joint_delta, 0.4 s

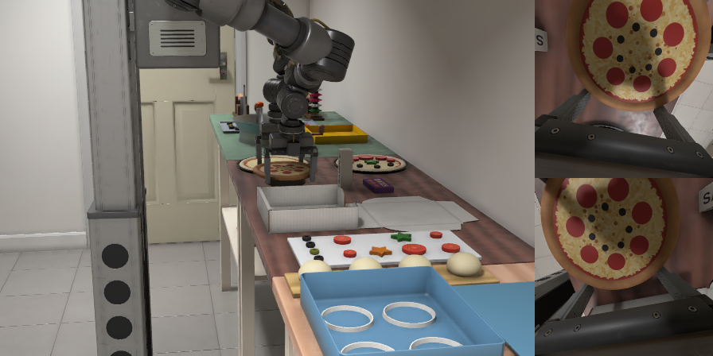R joints 63 -21 -109 76 -68 -22 91, 318 155 59, 0 12 -99, 100 7 0, 110. L joints 70 52 -122 122 -49 -33 64, 307 315 61, 1 -6 -100, -100 -7 -1, 110. Torso joints 933. Base. Camera 111 -1696 539, 8 97 -25, 100 -8 0

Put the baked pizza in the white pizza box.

R510501514517490501513500 L513503504520487505516500 B500500500
